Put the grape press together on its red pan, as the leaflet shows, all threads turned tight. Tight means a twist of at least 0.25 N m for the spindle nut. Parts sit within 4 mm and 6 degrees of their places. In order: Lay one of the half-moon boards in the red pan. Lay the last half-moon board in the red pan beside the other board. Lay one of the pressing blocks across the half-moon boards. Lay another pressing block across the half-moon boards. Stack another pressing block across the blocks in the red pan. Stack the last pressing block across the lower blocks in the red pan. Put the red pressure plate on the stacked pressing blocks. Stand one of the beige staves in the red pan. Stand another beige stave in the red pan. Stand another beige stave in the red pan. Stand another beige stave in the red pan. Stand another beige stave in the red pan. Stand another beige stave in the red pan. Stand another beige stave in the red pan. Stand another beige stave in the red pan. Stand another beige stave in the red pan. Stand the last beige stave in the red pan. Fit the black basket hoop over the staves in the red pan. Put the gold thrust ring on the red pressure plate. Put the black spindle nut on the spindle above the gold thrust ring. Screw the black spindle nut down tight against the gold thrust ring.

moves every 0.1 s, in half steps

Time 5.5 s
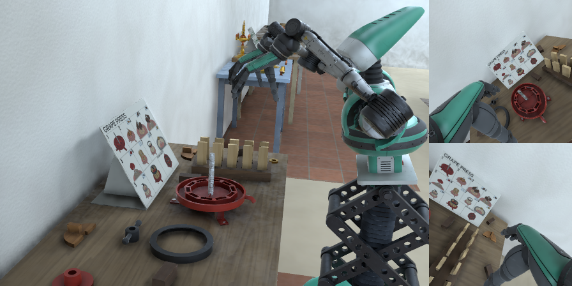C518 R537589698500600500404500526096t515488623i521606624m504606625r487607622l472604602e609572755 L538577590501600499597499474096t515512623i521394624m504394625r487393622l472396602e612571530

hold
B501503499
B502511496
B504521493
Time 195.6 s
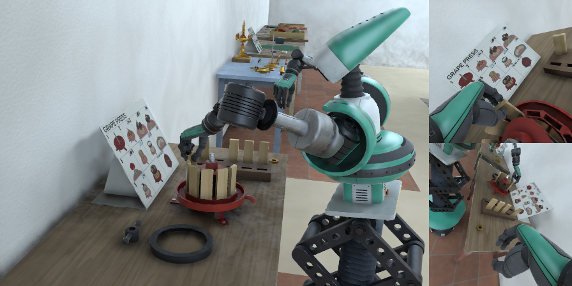C518 R587623755501600501436502423028t515525625i523569625m506568625r490540566l479539560e648589711 L493636612492599507584511447007t515459624i521436627m503437626r490460567l478461560e522566513

L500512500
L501512497
L501510497
L500506500
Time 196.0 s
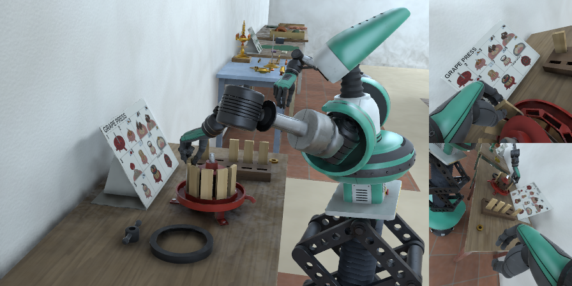C518 R587623755501600501436502423028t515525625i523569625m506568625r490540566l479539560e648589711 L493638612491599507584511447007t515459624i521436627m503437626r490460567l478461560e522568513

L500504500
hold
hold
R480502486500516500500t500499500i500501500m500501500 Lt499499499i500503499m500504499
R459502470498534501500 Lt500499500i500501500m500501500
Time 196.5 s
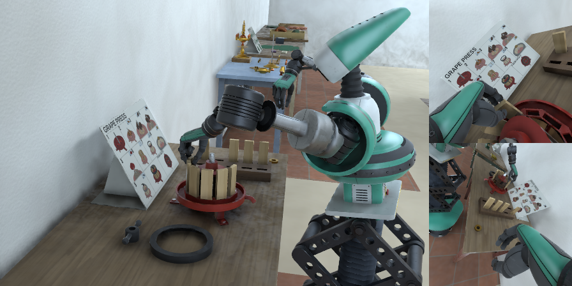C518 R586624754502600501433502426028t515525625i523569625m506568625r490540566l479539560e649590711 L493638612491599507584511447008t515459624i521436627m503437626r490460567l478461560e522568513

R444504456499548503500 Lt500501500i500499500m500499500
R433506450501558502500 Li500498500m500498500
R427506446501564502500 Lt500501500i500497500m500497500
R425506444501566502500 Lt500502500i499497500m500497500
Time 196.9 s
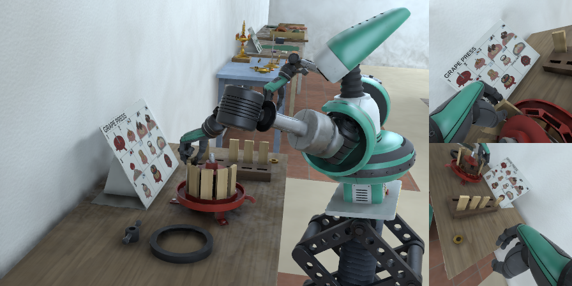C518 R571625743502600501407502463030t515525625i524569625m506569625r490540566l479539560e657592709 L493639612492599507584511447012t515461624i521433627m503435627r490460567l478461560e522568513

R425506444499566503500 Lt500511499i500495499m500494499
R425506444499566504500 L500494500t500513500i501495499m502493499
R424508442501564504500 L499474498i502499499m502497499
R424508442501564502500 L499454492500504500500i502502499m502501499
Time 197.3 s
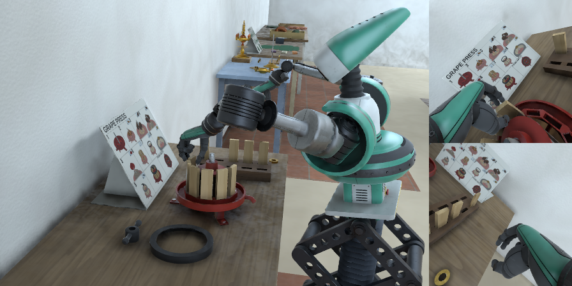C518 R554627731502600501401502510030t515525625i524569625m506569625r490540566l479539560e658592708 L493635612492599506584511447029t515473624i522429626m505429625r490460567l478461560e522567513

R424508442501566502500 L492448473500510500500
R424508442501566502500e440482517 L487452452499518498500m501502500e534504435
R423508441501564502500e422474520 L479460425497530497500
R424506442501564502500e404468516 L474466403497538497500e551558399
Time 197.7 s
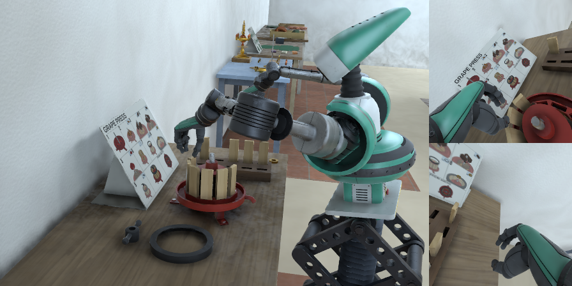C518 R538629720501600500417501555030t515525625i524569625m506569625r490540566l479539560e646589712 L490626600494600506574509433028t515474625i523431625m506431625r490460567l478461560e529568500

R424512442500566500500 L467476386497544497500
R423510445501566502500 L465484379494546496500
R423510445501566502500 L467488378494548496500
R425512444500566500500 L469492379495548498500
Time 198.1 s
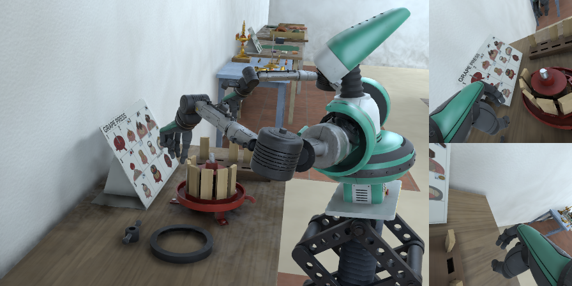C518 R522631708501600501452500588030t515525625i524569625m506569625r490540566l479539560e620583712 L483622575498600505548505412028t515474625i523432625m506431625r490460567l478461560e540583483

R426512444500566500500 L467492380495548498500
R427512446500564500500e366486442 L468494382493548498500
R431514450500558500500 L471498391493544498500
R439512456500550500500 L475500403493540498500
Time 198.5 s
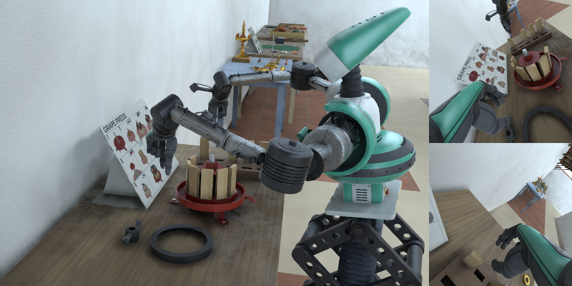C518 R507634697501600501495499600030t515525625i524569625m506569625r490540566l479539560e592580700 L476621551500600502517502401028t515474625i523432625m506431625r490460567l478461560e545588478

R455516465500540500500 L480506422493532498500
R468514476500530500500 L487506445496522499500
R483508487500516500500 L494504472497512499500
L498502490
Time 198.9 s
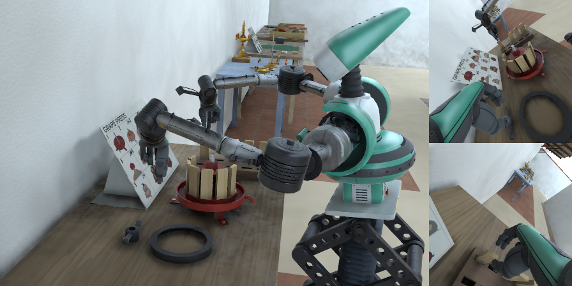C518 R501636693502600501513499599030t515525625i524569625m506569625r490540566l479539560e579583691 L474623541501600501503501400028t515474625i523431625m506431625r490460567l478461560e544588479

R500500500501500502500
L501498502498500501500
hold
R502500499
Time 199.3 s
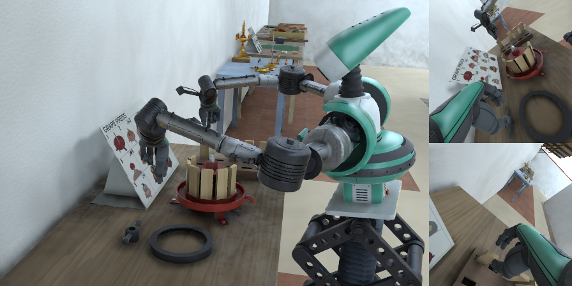C518 R501636693501600501513499599030t515525625i524569625m506569625r490540566l479539560e579583691 L474623541500600500503500400028t515474625i523431625m506431625r490460567l478461560e544587479

R503512501 L500500500
R503526503501502502500
R503536503
R501536502
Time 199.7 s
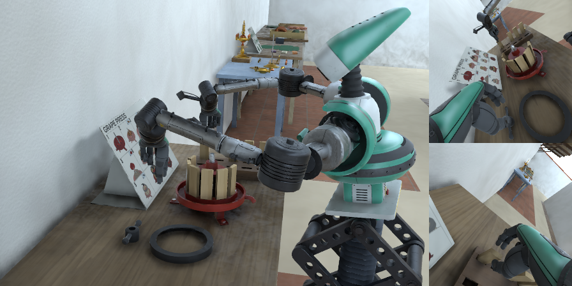C518 R502642693500600501514499599030t515525625i524569625m506569625r490540566l479539560e579585691 L474623541500600500503500400028t515474625i523431625m506431625r490460567l478461560e544587479

R500532500
R500522500
R502512499
hold
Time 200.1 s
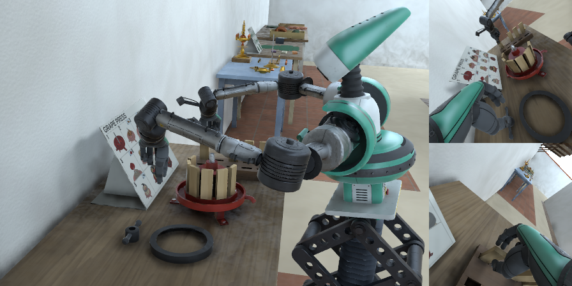C518 R502646693500600501514499599030t515525625i524569625m506569625r490540566l479539560e579588691 L474623541500600500503500400028t515474625i523431625m506431625r490460567l478461560e544587479

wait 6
Rt500506501i499497501m498497501
Rt500507500i499497500m498496500
Rt501508500i499497500m498496500
Rt501510499i499497500m499495499
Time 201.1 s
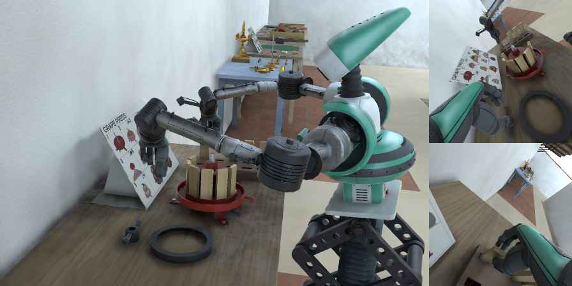C518 R502646693500600501514499599020t515531625i523567626m504566626r490540566l479539560e579588691 L474623541500600500503500400028t515474625i523431625m506431625r490460567l478461560e544587479

Rt501509499i499497500m500495499
Rt502510498i500497500m500495499
Ri500496500m500495499
Rt501511497m500495499
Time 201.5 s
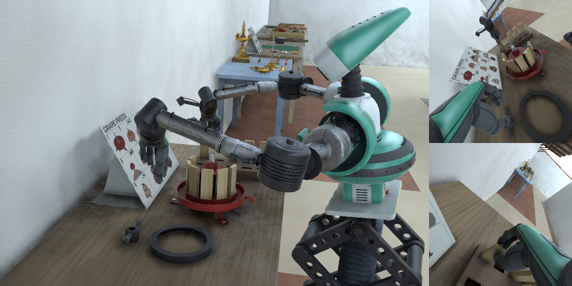C518 R502646693500600501514499599009t516539624i522563626m504562625r490540566l479539560e579588691 L474623541500600500503500400028t515474625i523431625m506431625r490460567l478461560e544587479

Rt501513496i499496500
Rt500513496i499495499
Rt500513496
Rt499513496
R501494502
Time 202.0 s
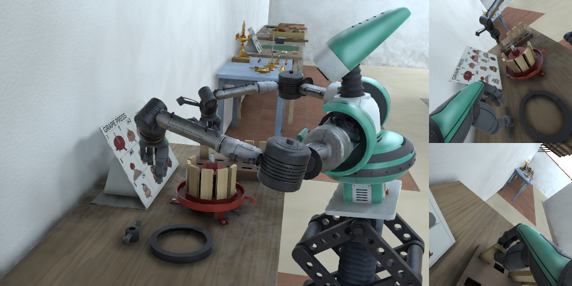C518 R502646693500600501514499599007t516540624i521563627m503562626r490540566l479539560e579588691 L474623541500600500503500400028t515474625i523431625m506431625r490460567l478461560e544587479

R500472500
R501450497e502474499
R505446490500494500500e508472504
R510456480500486500500e511472507
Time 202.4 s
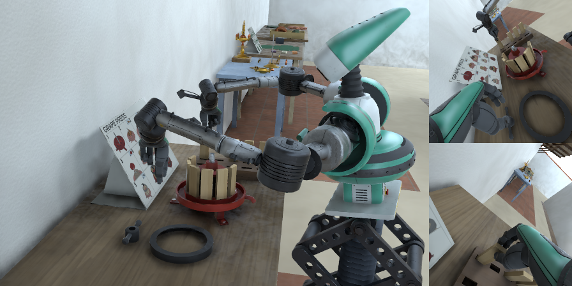C518 R502638692500600501512499599007t515541624i521564627m503563626r490540566l479539560e580584692 L474623541500600500503500400028t515474625i523431625m506431625r490460567l478461560e544588479

R519462457500474500500e523474515
R528464437500460500500
R535464421499448498500
R538464412499442498500
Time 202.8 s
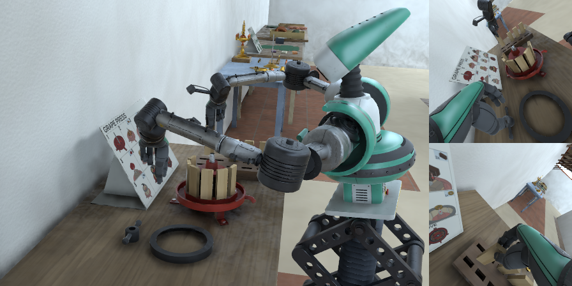C518 R507630680500600501485499599007t515541624i521564627m503563626r490540566l479539560e585579696 L474623541500600500503500400028t515474625i523431625m506431625r490460567l478461560e544588479

R539468407500440500500
R539468407500440500500
R541470407499440498500e520478508
R540470405499440498500
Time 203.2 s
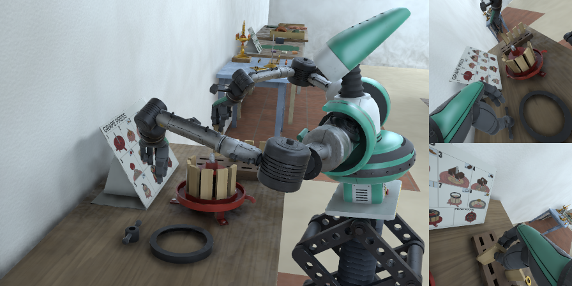C518 R515624661500600502445499583007t515541624i521564627m503563626r490540566l479539560e591575698 L474623541500600500503500400028t515474625i523431625m506431625r490460567l478461560e544587479

R540470405499440498500
R539472407497440499500
R539474407498438501500
R536480406498438501500
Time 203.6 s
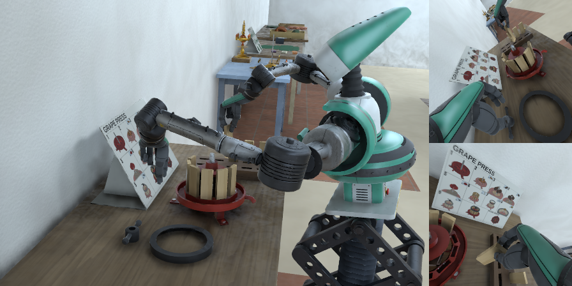C518 R523618641499600501414499551007t515541624i521564627m503563626r490540566l479539560e592573699 L474623541500600500503500400028t515474625i523431625m506431625r490460567l478461560e544587479

R536486404499438498500e492492490
R531494404499438498500e485496488
R524508406498442501500e480504486
R514524416498448501500
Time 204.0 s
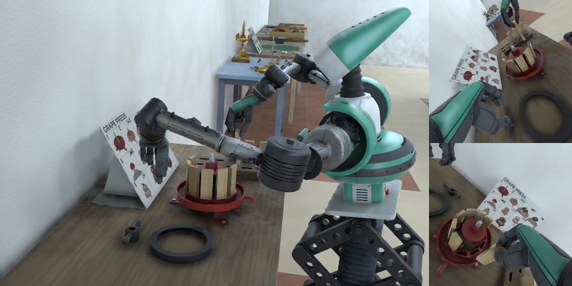C518 R529617621499600501400499510007t515541624i521564627m503563626r490540566l479539560e589572696 L474623541500600500503500400028t515474625i523431625m506431625r490460567l478461560e544588479

R502540435497460499500
R492550454497472499500
R486556473497484499500
R484550486498492501500
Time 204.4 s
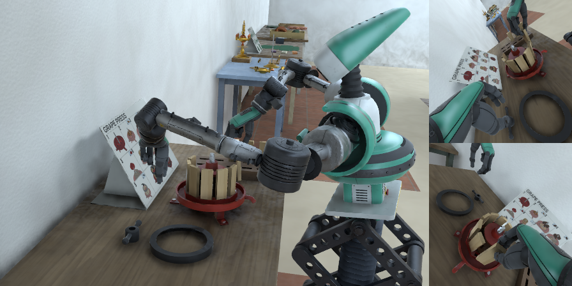C518 R528627610500600501401500487007t515541624i521564627m503563626r490540566l479539560e583578693 L474623541500600500503500400028t515474625i523431625m506431625r490460567l478461560e544588479

R490530495
hold
R500500500
hold
R500500500
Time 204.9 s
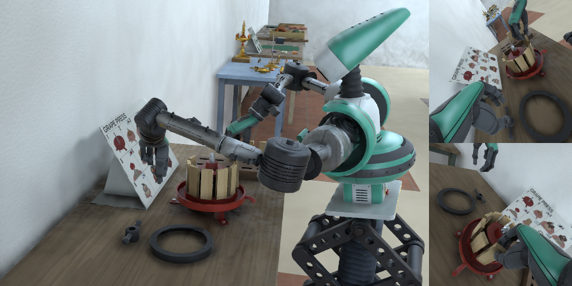C518 R527631609500600500401500486007t515541624i521564627m503563626r490540566l479539560e582580693 L474623541500600500503500400028t515474625i523431625m506431625r490460567l478461560e544588479

R499504503500498506500
R501508502498494511500
R503510501497492514500
R502510499500494511500e507506508
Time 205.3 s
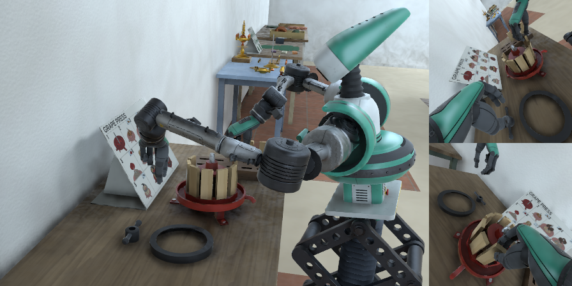C518 R527633610493600499402493483007t515541624i521564627m503563626r490540566l479539560e584582695 L474623541500600500503500400028t515474625i523431625m506431625r490460567l478461560e544588479

R500508500e503498501
R500508500
R500508500
R500512500
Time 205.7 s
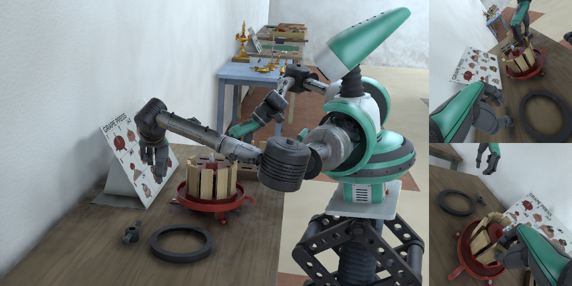C518 R527635610491600499402491481007t515541624i521564627m503563626r490540566l479539560e584582695 L474623541500600500503500400028t515474625i523431625m506431625r490460567l478461560e544587479

R500512500
R500512500
R502510499
R502510499
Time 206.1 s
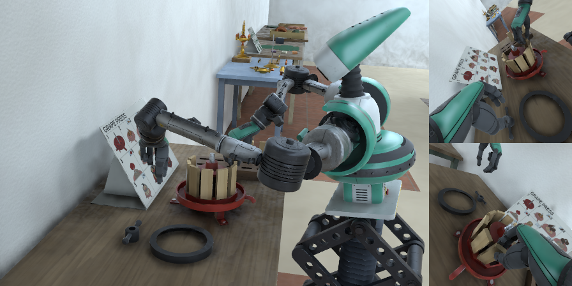C518 R527637610491600499402491481007t515541624i521564627m503563626r490540566l479539560e584584695 L474623541500600500503500400028t515474625i523431625m506431625r490460567l478461560e544587479

R500510500
R500508500
hold
hold
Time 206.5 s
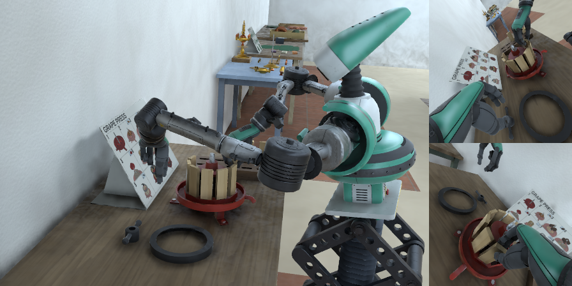C518 R527639610491600499402491481007t515541624i521564627m503563626r490540566l479539560e584584695 L474623541500600500503500400028t515474625i523431625m506431625r490460567l478461560e544587479

Rt498503498 Lt500501500
Rt499501499i500497499m500497499 Li500499500m500499500
Rt500501500i500501500m500501500
Rt500501500
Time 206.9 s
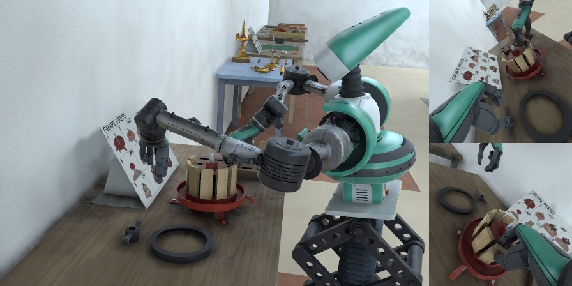C518 R527639610491600499402491481009t515539625i521563626m503562626r490540566l479539560e584584695 L474623541500600500503500400029t515475625i523431625m506431625r490460567l478461560e544587479

Rt501500500i500503500m500503500 L502498506
Rt500498500i500503500m500502500 L511498530
Rt500497500i499503500m500503500 L522498562500502500500
Rt500488500i500506500m501508500 L535498591500504500500e486484514
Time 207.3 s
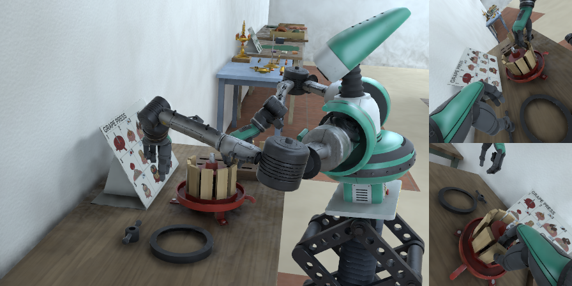C518 R527639610491600500402491481013t515538625i521567627m503565626r490540566l479539560e584585695 L475622545500600500503500400030t515475625i523431625m506430625r490460567l478461560e543587480

R501494502t500488500i501504499m502507499 L542498610500504500500e480476520
R501474504i502501499m502503499 L545496620500504500500e472472527
R505452507i502498499m502498499 L546498622500504500500e466468536
R510442522500498500500m501497500 L546498622e462464543
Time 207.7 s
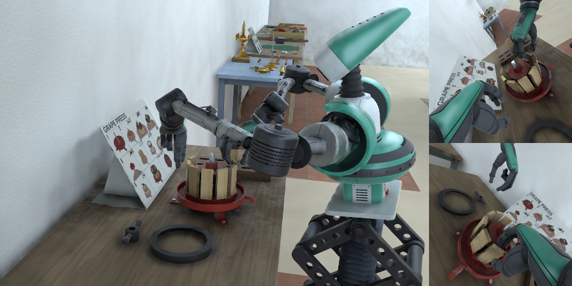C518 R527634610491600499402491481029t515526625i523570626m505571625r490540566l479539560e585582696 L485622571501600499499499400030t515475625i523431625m506430625r490460567l478461560e537581486

R518446543500494500500m501497500 L546496622503504501500e463458550
R530454570499490498500 L547496623503504501500
R538460595499486498500 L547498623502504499500
R544468610501486497500e634512560 L546498622502504499500
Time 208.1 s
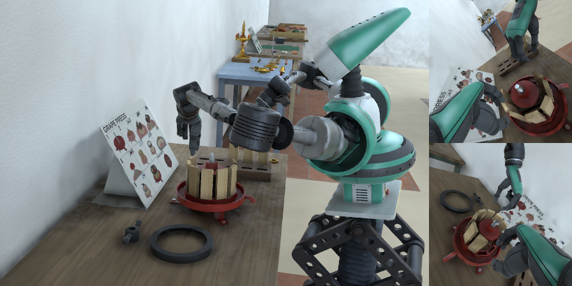C518 R533624624492600498404492475028t515526625i523569625m506568625r490540566l479539560e602581706 L495622597501600499496499400030t515475625i523431625m506430625r490460567l478461560e528572498

R547476617501484497500e646516545 L545496618e465464581
R547482619501484497500e647524530 L544498616503504501500e471460589
R547486619501484497500e641528515 L543498618e474464599
R550494620503484497500 L545500620501504502500e479472606
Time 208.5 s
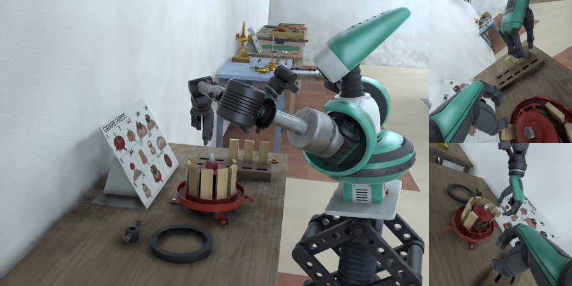C518 R543620648493600498407493464028t515526625i523569625m506568625r490540566l479539560e633585713 L504622622500600499494499400030t515475625i523431625m506430625r490460567l478461560e521564518

R548496621503484497500 L544500622e486476609
R548498621501484496500 L545502624502504499500e492484613
R548498621501484496500 L545504624e499492615
R549500623502484495500 L546508622503504501500e505500615
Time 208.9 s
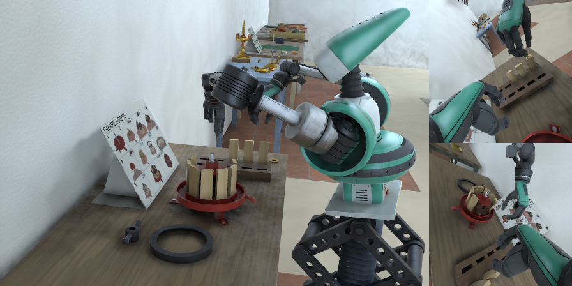C518 R554619674495600498412495453028t515526625i523569625m506568625r490540566l479539560e655591709 L514622647501600499491499400030t515475625i523431625m506430625r490460567l478461560e520561542

R549504623503484497500 L546512622503504501500e514506616
R548504621503482497500 L544514622503504501500e521516618
R550504620502482495500 L543522618e528526613
R548502621501484496500 L538530605503502501500e531532604
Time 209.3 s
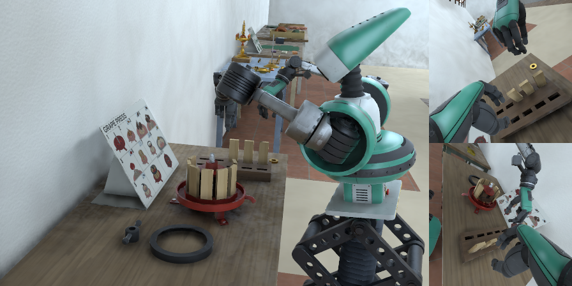C518 R564620699497600498419497442028t515526625i523569625m506568625r490540566l479539560e663593706 L524626673500600499488499401030t515475625i523431625m506430625r490460567l478461560e524564567

R548504621501484497500 L533538590503502501500e526546584
R548504621503484497500 L522540562503502501500e517550558
R549504618504484494500 L512544534e503550533
R547504617504484494500 L503526514
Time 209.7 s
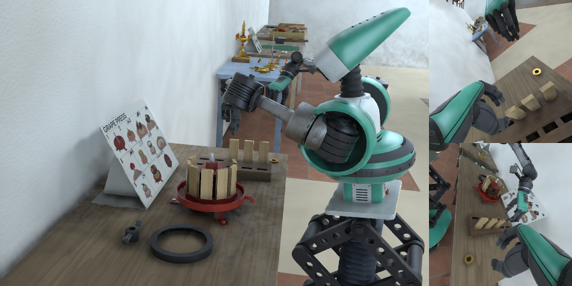C518 R575620725499600499426498433028t515526625i523569625m506568625r490540566l479539560e662592707 L529634687500600499486499401030t515475625i523431625m506430625r490460567l478461560e527574580

R547508617503484497500
R543508608503486497500
R538508595503486497500
R529510575503490497500
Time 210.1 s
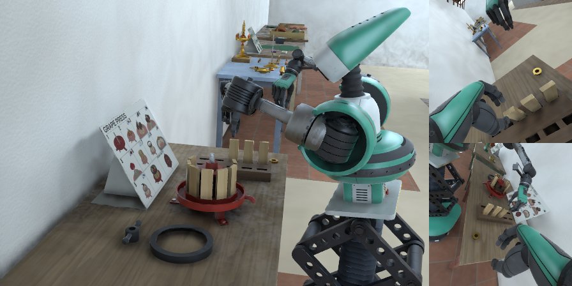C518 R584622745500600499433499426028t515526625i523569625m506568625r490540566l479539560e653591710 L529636687500600500487500401030t515475625i523431625m506430625r490460567l478461560e527575580

R520510555503492497500
R511508530
hold
R500500500501500497500
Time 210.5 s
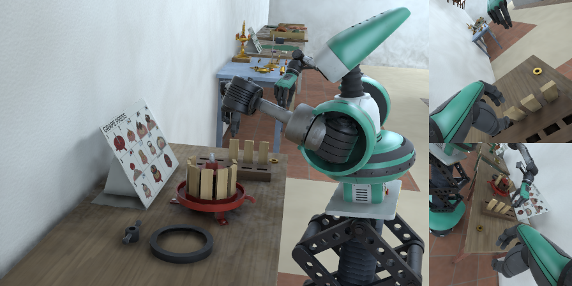C518 R588623755500600500436500423028t515526625i523569625m506568625r490540566l479539560e648590711 L529636687500600500487500401030t515475625i523431625m506430625r490460567l478461560e527575580

hold
L500502500
L501514502
L501526502e493530505
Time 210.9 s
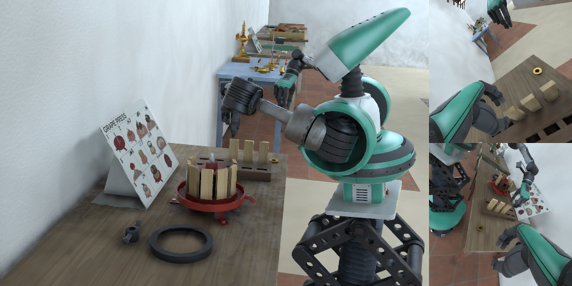C518 R588623755501600500437501423028t515526625i523569625m506568625r490540566l479539560e648590711 L529637687500600500487500401030t515475625i523431625m506430625r490460567l478461560e527576581

L503534501497500499500e493540505
L500538500e494538502
L499532498e494532502
L499524498e495524498
